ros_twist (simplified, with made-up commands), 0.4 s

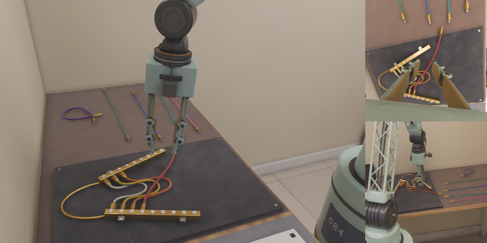R 557 -281 94, 9 -4 -100, -94 32 -10, 46. Base. Camera 751 384 547, -31 -82 -48, -94 34 2

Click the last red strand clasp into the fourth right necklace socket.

twist: {linear: {x: -0.109, y: -0.201, z: -0.001}, angular: {x: 0.20, y: 0.09, z: 0.05}}
gripper: {position: 0.046}
cmd_vel: {linear: {x: 0.000, y: 0.000}, angular: {z: 0.000}}
